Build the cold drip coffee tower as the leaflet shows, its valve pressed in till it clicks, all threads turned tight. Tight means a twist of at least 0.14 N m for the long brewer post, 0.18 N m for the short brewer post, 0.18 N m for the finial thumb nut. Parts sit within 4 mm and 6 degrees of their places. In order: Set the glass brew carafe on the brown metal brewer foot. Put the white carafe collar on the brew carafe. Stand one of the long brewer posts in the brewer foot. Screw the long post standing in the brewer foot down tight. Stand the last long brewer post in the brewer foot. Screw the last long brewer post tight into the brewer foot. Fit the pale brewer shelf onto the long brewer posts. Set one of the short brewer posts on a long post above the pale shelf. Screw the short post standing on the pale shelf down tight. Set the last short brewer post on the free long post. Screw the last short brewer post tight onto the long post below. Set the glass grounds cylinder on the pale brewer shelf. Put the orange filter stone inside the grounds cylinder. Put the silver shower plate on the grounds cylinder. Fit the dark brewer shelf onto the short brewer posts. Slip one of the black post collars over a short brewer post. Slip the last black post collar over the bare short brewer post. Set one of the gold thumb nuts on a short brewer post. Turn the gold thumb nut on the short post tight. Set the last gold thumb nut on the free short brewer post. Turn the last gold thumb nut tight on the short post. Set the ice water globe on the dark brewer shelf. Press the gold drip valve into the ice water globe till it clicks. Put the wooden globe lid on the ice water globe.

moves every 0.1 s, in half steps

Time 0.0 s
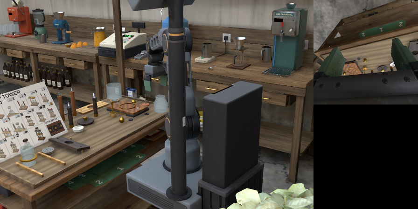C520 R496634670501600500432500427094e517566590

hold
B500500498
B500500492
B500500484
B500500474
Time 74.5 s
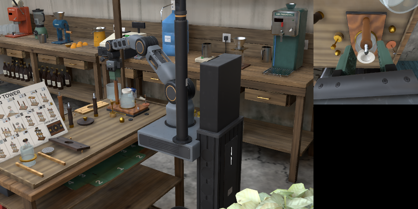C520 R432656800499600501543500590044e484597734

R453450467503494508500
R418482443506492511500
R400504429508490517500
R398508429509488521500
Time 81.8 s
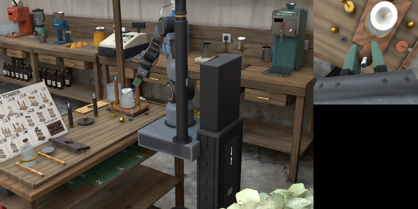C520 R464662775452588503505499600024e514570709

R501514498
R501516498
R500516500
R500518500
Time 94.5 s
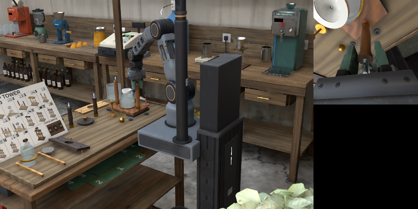C520 R466667775500600500593500536033e505573714

R500500500500500500467
hold
R500502500500504500500
R500502500500512500500
R500502500500526500500
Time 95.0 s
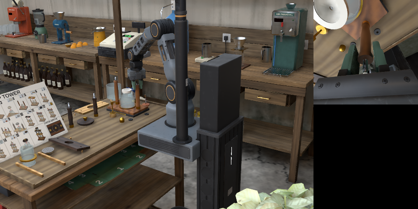C520 R466668775500600500594500533025e505573714

R500500500500560500500
R500500500500594500500
R500500500500610500500
R500500500500612500500
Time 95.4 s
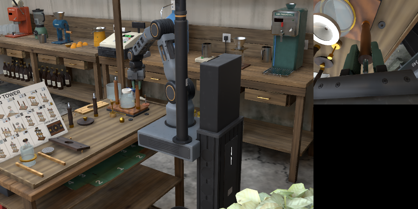C520 R466668775500600500599500484024e504573714

R500500500499612502500
R502500501499614502500
R502500501497614501500
R502500501499614502500
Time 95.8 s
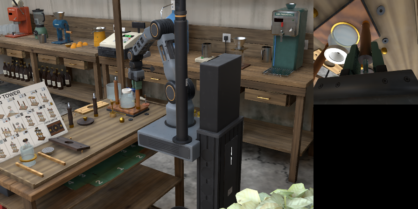C520 R466668775500600500555500417024e504573714

R503500499500614500500
R503500499500614500500
R503500499500612500500
R501500498497612501500
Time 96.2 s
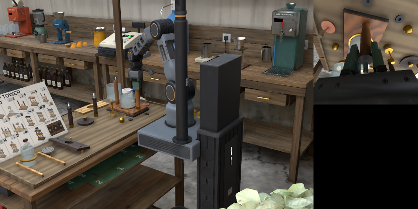C520 R466668775500600501466501406024e504573714

R501500498497614501500
R501500498497614501500
R501498498498612499500
R501498498497614501500
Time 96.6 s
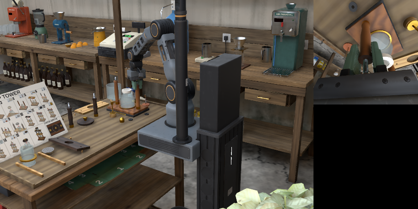C520 R466668775500600501412500452024e504573714

R501498498499614502500
R501498498499614502500
R501498498499612502500
R501498498499612502500
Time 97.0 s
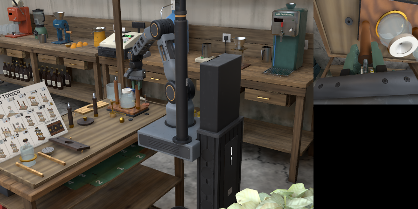C520 R466668775500600501409500542024e504573714

R501498498499614502500
R501498498499614502500
R501498498499614502500
R500498500499612502500
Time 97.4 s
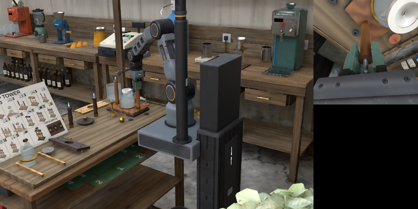C520 R466668775501600500460500592024e504573714

R500498500499612502500
R500498500499614502500
R500498500499614502500
R500498500499606502500
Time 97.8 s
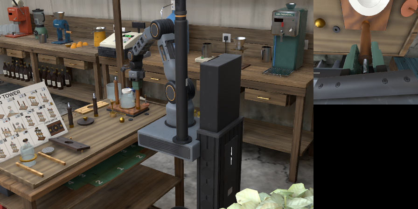C520 R466668775500600500549500587024e504573714

R500498500500568500500
R500498500500526500500
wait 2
R500498500500500500510
R500498500500498500500
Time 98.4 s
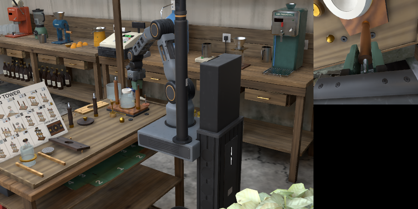C520 R466668775500600500573500568024e504573714

R500498500500488500500
R500498500500472500500
R500498500500438500500
R500500500500406500500
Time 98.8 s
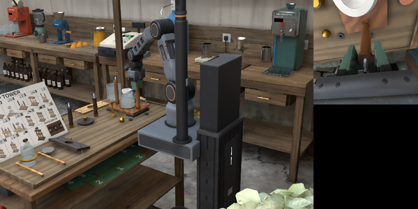C520 R466667775500600500555500583034e504573714

R500500500500392500500
R500500500500388500500
R500500500500388500500
R500500500500386500500
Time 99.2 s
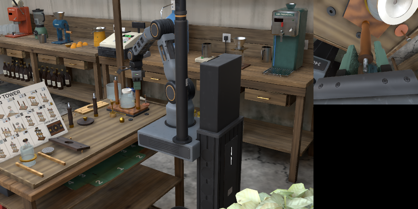C520 R466667775500600500478500598034e504573714

R500500500500386500500
R500500500500388500500
R500500500500388500500
R500500500500386500500
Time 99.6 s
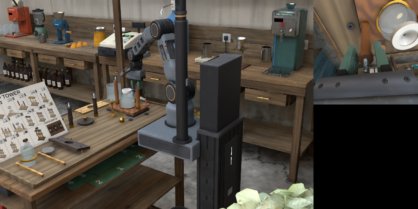C520 R466667775500600500413500550034e504573714

R500500500500386500500
R500500500500388500500
R500500500502388501500
R500500500502386501500
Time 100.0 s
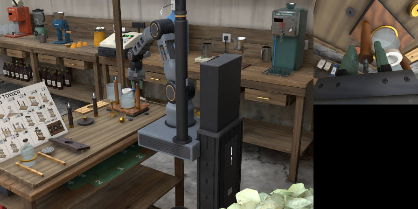C520 R466668775500600500405500470034e505573714

R501500498500386500500
R500500500500388500500
R500500500500388500500
R500500500500388500500
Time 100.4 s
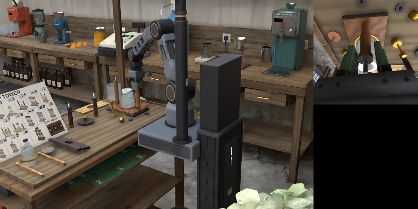C520 R466668775500600500458500409034e505573714

R500500500500386500500
R500500500502386501500
R502500501502386501500
R500500500503388499500
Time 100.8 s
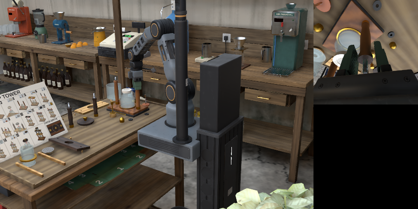C520 R466668775499600500539500408034e505573714

R500500500501388498500
R500500500500386500500
R500500500500386500500
R500500500502388501500
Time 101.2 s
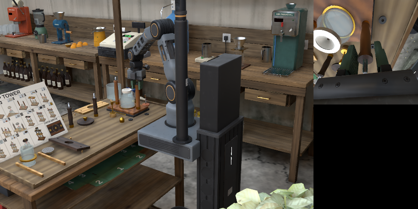C520 R466668775500600500594500466034e505573714

R500500500502388501500
R500500500500394500500
R500500500500432500500
R500500500500474500500
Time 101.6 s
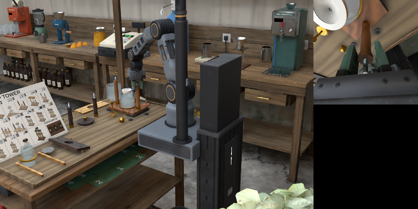C520 R466668775500600500595500532034e505573714

hold
hold
hold
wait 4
R500502500500502500466
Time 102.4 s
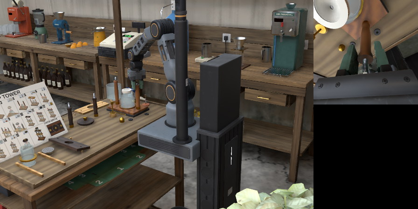C520 R466668775500600500593500536034e505573714

hold
R500502500500510500500
R500500500500526500500
R500500500500562500500
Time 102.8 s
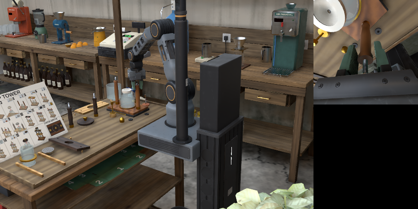C520 R466668775500600500598500522034e504573714

R500500500500594500500
R500500500500608500500
R500500500498612499500
R500500500498614499500
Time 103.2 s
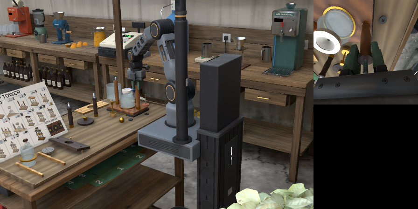C520 R466668775500600500584500446024e504573714

R500500500500614500500
R501500498500614500500
R502500501497612501500
R503500499497612501500
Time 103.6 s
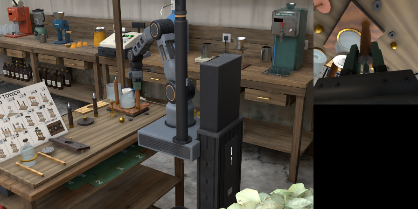C520 R466668775500600500517500402024e504573714

R501500498499614502500
R501500498498614499500
R501500498497614501500
R501500498497612501500
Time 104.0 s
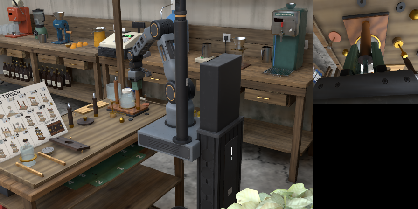C520 R466668775500600501439501421024e504573714

R501500498497612501500
R501500498497614501500
R501500498499614502500
R501500498499612502500
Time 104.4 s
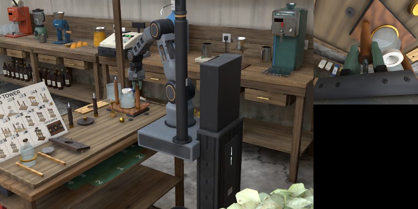C520 R466668775501600501400501491024e504573714

R501500498499614502500
R501498498499614502500
R501498498499612502500
R501498498499614502500
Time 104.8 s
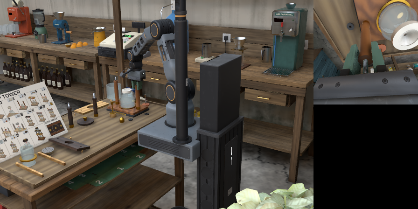C520 R466668775501600500426500567024e504573714

R499498497499614502500
R499498497499614502500
R499498497499612502500
R498498499499612502500
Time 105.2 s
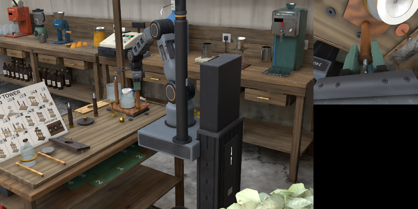C520 R466668775501600500500500600024e504573714

R500498500501614503500
R500498500501614503500
R500498500499606502500
R500498500499568502500
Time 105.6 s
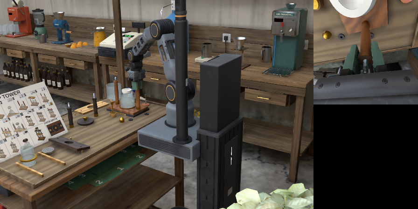C520 R466668775500600500570500572024e504573714

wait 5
R500496500
hold
hold
R500496500502500501510
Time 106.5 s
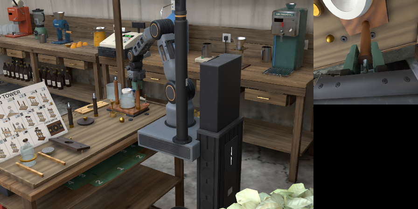C520 R466668775500600500573500568024e504573714

R500496500502498501509
R500496500499488502500
R500496500500474500500
R500496500502442501500
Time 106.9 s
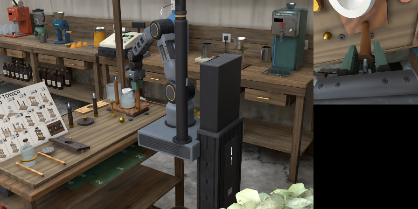C520 R466668775500600500562499578033e504573714

R501498498499410502500
R500502500500394500500
R500502500500390500500
R500500500500388500500
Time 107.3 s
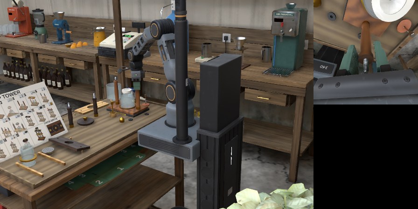C520 R466668775500600500490500600033e504573714

R500500500500390500500
R500500500500390500500
R500500500500390500500
R500500500502390501500
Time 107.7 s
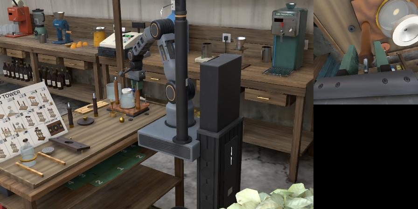C520 R466668775500600500421500562033e504573714

R500500500502390501500
R500500500500390500500
R500500500500398500500
R500500500500434500500
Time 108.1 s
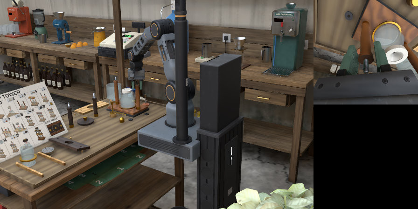C520 R466668775499600500400499492033e505573714

hold
hold
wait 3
R500502500
hold
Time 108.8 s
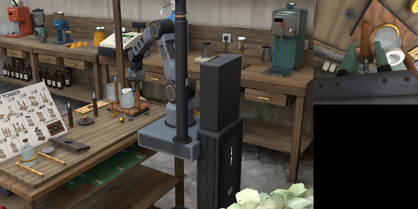C520 R466668775500600500401500487033e504573714

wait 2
R500500500500500500467
R500500500500502500500
R500500500500512500500
R500500500500526500500
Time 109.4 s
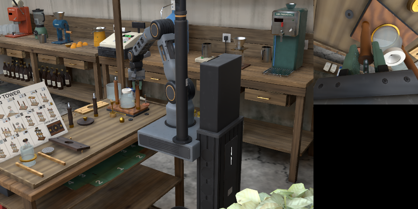C520 R466668775500600500401500489027e504573714

R500500500500554500500
R500500500500580500500
R500500500500594500500
R502500501500598500500
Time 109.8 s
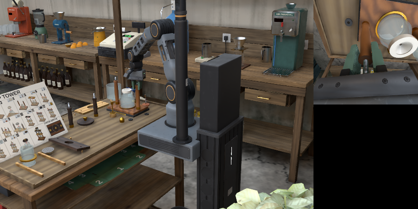C520 R466668775500600500406500533024e504573714

R502500501498598499500
R500500500498598499500
R501500498498598499500
R503500499498598499500
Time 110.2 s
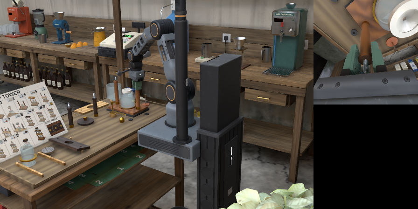C520 R466668775500600500459500591024e504573714

R503500499498598499500
R501500498497598501500
R501500498497598501500
R501500498500592500500
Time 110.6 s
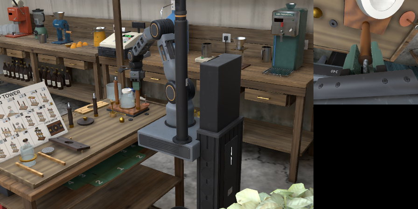C520 R466668775500600500528500596024e504573714

R501500498500560500500
R500500500500526500500
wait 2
R501500498500502500512
hold
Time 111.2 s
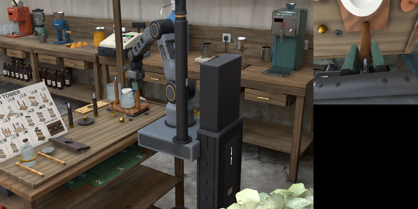C520 R466668775500600501551500586024e504573714

hold
hold
hold
hold
R499498502
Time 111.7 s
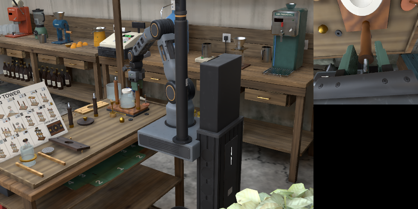C520 R466668775500600501552500586036e504573714

R499492502
R500484500
R501470498
R500454500
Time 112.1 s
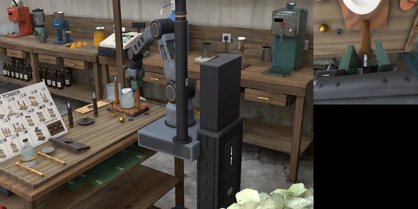C520 R466665775500600501552500585036e505572712

R497436501
R488428503499500502500
R449454513500500504500
R406492523504500506500
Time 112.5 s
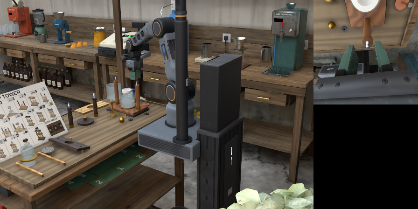C520 R462652776498600501552500585036e506571710

R382518528505498509500
R380522527508498512500
R382524528509498515500
R381528530509500515500
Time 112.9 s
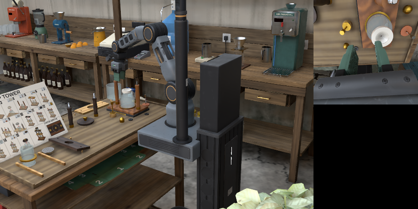C520 R437656782491599506551500586036e494579718

R385536532508500517500
R388544533510498517500
R395556534510498517500
R400568536508498517500
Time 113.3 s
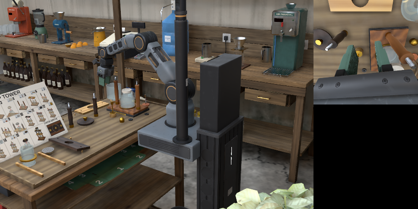C520 R414665789480597512550500586036e481592726

R413578537509498515500
R424586537509498515500
R437592536508500512500
R450590535506500511500
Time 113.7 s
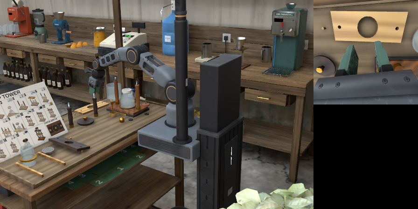C520 R397682797471594517550500587036e471611733

R467572527
R482546516
R492522508503500503500
R497508503
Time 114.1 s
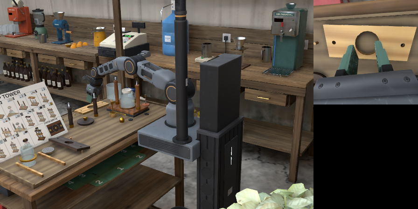C520 R392693801468593518549500587036e468622736

hold
hold
R502504501500500500464
R502508501
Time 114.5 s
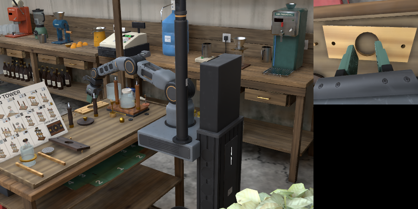C520 R392693801467593519549500587036e468622736

R499516502
R499522502
R500524500
R500524500
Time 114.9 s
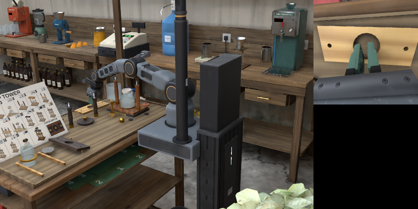C520 R392698801467593519549500587007e467625736

R500524500
R500522500
R504522500
R508518497498500499500
